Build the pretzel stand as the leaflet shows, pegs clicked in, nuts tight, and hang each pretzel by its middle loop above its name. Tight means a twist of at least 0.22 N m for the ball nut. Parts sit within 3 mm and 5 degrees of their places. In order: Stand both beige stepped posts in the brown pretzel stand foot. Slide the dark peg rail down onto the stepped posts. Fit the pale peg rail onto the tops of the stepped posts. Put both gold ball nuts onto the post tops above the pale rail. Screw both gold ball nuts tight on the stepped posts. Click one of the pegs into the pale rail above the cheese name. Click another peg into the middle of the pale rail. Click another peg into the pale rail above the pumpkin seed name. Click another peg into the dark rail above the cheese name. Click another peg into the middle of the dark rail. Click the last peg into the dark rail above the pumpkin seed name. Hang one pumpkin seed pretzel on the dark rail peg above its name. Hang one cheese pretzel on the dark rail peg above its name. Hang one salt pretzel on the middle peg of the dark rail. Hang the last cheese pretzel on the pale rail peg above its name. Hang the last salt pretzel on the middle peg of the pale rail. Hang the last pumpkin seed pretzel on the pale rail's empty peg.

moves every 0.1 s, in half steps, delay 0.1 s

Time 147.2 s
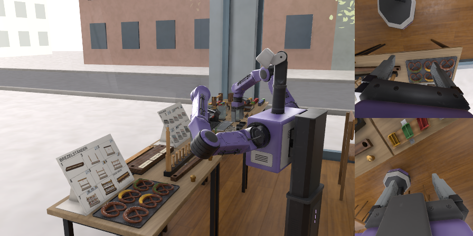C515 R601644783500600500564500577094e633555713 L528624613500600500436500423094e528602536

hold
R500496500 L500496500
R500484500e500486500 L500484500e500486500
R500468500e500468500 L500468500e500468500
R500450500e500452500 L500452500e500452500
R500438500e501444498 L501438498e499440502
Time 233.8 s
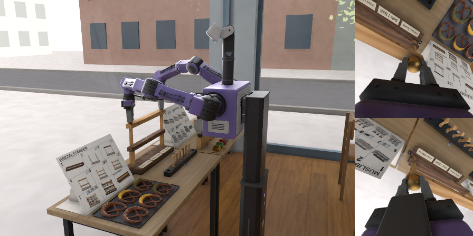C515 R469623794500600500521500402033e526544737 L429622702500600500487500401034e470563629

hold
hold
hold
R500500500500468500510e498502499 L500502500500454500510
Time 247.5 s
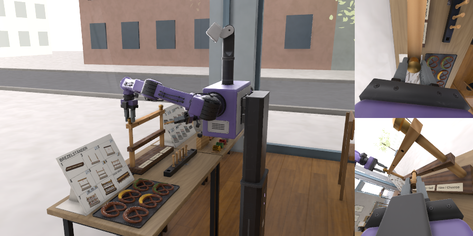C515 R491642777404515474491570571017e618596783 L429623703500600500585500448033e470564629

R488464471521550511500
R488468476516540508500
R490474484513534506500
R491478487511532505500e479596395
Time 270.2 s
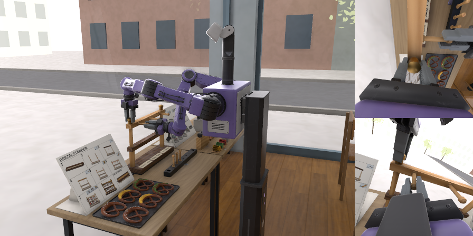C515 R450629709408498539534450579017e517563736 L429623703499600500585501448033e470564629

hold
hold
hold
hold
R509500496
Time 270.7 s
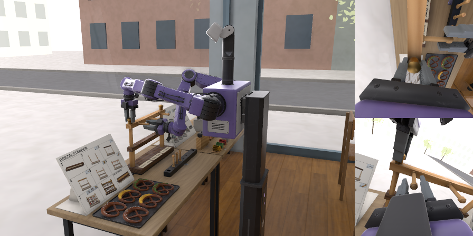C515 R450629709408499539534450579034e517563736 L429623703499600500585501448033e470564629

R535500484
R562504475499500497500
R583510472496500489500
R586524485490500475500e507490517
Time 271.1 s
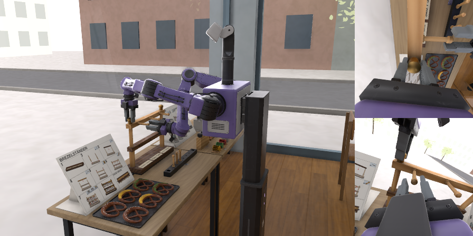C515 R456630707408499538533449580034e517562734 L429623703499600500585501448033e470564629

R579548508480502452500
R571570533471502429506
R570588548464502415500
R578596555462502407500e590558682
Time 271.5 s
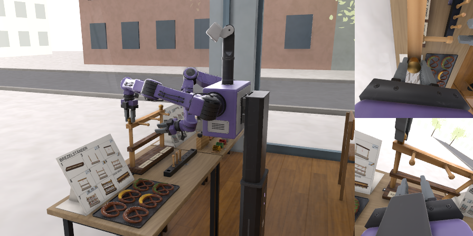C515 R469637708412529538520451585040e520562743 L429623703499600500585501448033e470564629

R588600553460502406500e603564664
R595600552459502403500e611564641
R596596553458502405500
R597590551456502404500
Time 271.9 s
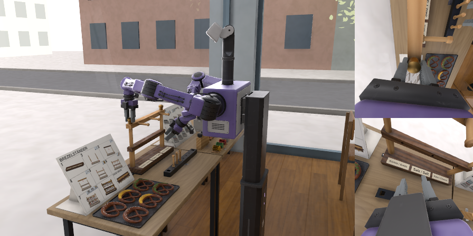C515 R483654717441576527499465594040e534571770 L429623703499600500585501448033e470564629

R597584551455502406500
R590576543457502416500e569542546
R569570532467502436500
R544558520478502460500
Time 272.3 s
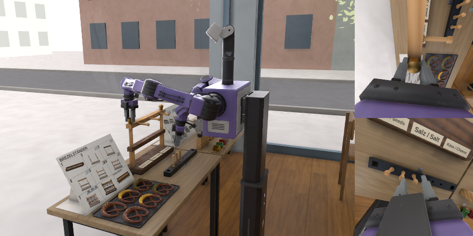C515 R498667725487599507488492599040e549578782 L429623703499600500585501448033e470564629

R522538509
R509520504
hold
hold
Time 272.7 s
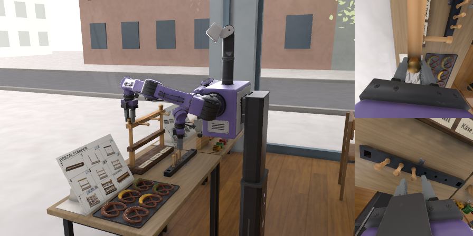C515 R502674726500600500488500599040e551582784 L429623703500600500585500448033e470564629

hold
R500520500
R498538499
R499552497
R498548499
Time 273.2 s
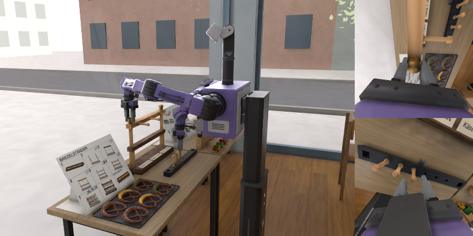C515 R502676726500600500489500599040e551583783 L429623703500600500585500448033e470564629

R500534500
hold
hold
hold
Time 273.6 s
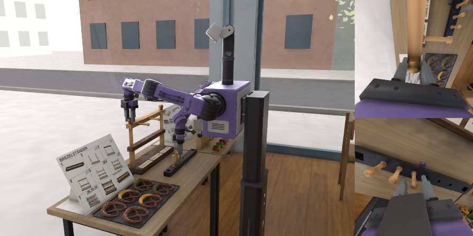C515 R502683726500600500489500599040e549587782 L429623703500600500585500448033e470564629

R500500500500500500460
hold
hold
hold
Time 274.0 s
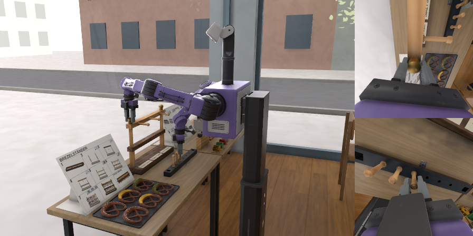C515 R502683726500600500489500599017e549587782 L429623703500600500585500448033e470564629

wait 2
R500476500
R501452503502500501500
R495434513506498510500
R490436529516494522500e531462518
